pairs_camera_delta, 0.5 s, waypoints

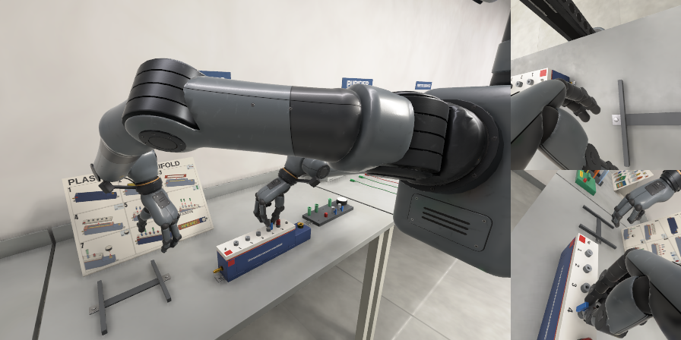R 43 158 715, -2 93 36, -96 9 -27, 3, tips 17 36 123, 24 54 125, 6 56 124, -14 42 56. L -276 183 629, -36 80 48, -85 -49 17, 72, tips 17 -2 124, 28 -91 125, 6 -91 125, -13 -41 67. Base. Camera 491, -2 -95 -30

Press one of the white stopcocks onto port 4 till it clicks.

R: position x=+11 y=-39 z=-3 rotation rx=+0.4 ry=+0.3 rz=+3.8 grip=+15 thumb thumb_x=+0 thumb_y=-7 thumb_z=+0 index index_x=+1 index_y=+10 index_z=+0 middle middle_x=+0 middle_y=+8 middle_z=-1 ring ring_x=+0 ring_y=-1 ring_z=+5 | L: position x=+1 y=-1 z=+0 grip=+1 thumb thumb_x=+0 thumb_y=+0 thumb_z=+0 index index_x=+0 index_y=+0 index_z=+0 middle middle_x=+0 middle_y=+0 middle_z=+0 ring ring_x=+0 ring_y=+0 ring_z=+0 | base forward=+0 left=+0 turn_left=+0.0
